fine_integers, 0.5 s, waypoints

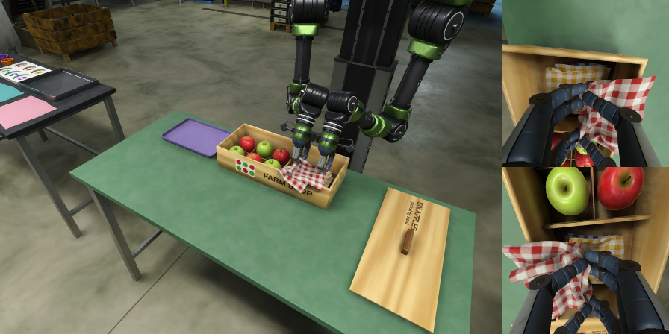R 455 -34 111, -2 0 -100, -100 -1 2, 0, tips 0 -5 142, 12 7 144, -12 7 144. L 455 58 112, -1 0 -100, 100 0 -1, 0, tips 0 4 141, 12 -8 144, -12 -8 145. Base. Camera 1253 265 772, -65 -41 -64, -54 84 0
45455,-3418,11063,22229,-22055,-177,0,0,-522,14154,1152,709,14429,-1151,669,14435,45475,5798,11177,-22119,-22194,145,0,0,376,14078,1151,-754,14427,-1151,-775,14473,0,0,0

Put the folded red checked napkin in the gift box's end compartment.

42563,-3493,7713,22224,-22060,-183,0,0,950,13359,1151,-612,13819,-1152,-577,13891,42561,5807,7855,-22129,-22180,150,0,0,-917,13365,1151,539,13812,-1152,591,13855,0,0,1
